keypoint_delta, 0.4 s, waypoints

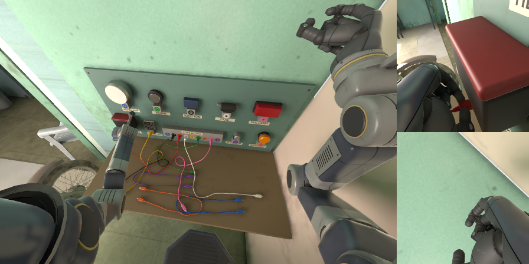R 228 66 355, -50 -9 86, 85 -23 47, 24, tips 16 20 106, 16 74 107, 7 44 74, -10 40 66, -21 39 60. L -429 664 550, 0 87 49, 98 9 -15, 2, tips 18 -33 107, 18 -56 109, 7 -45 61, -10 -44 55, -22 -42 50. Base. Camera 757, 0 76 65, 100 0 0

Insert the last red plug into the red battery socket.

R500500500501500500501500500t500500500i500500500m500500500r500500499l500500500 L502499503494500503502500500t503477485i506524480m500500501r500500500l500501501 B500500500
